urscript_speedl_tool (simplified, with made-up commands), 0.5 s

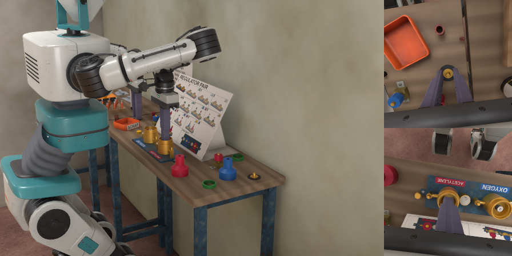R -95 562 1572, 0 100 0, -48 0 88, 0. L -241 610 1987, 0 100 1, -48 0 88, 24. Base. Camera 629, 0 32 95, 100 0 0

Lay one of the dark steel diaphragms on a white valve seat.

right: speedl(in_tool([-0.002, -0.004, -0.009, 0.00, 0.00, 0.00]), a=5)
right: rq_move(255)
left: speedl(in_tool([0.001, -0.002, -0.011, 0.00, 0.00, 0.00]), a=5)
left: rq_move(242)
set_base([0.000, 0.000, 0.000])
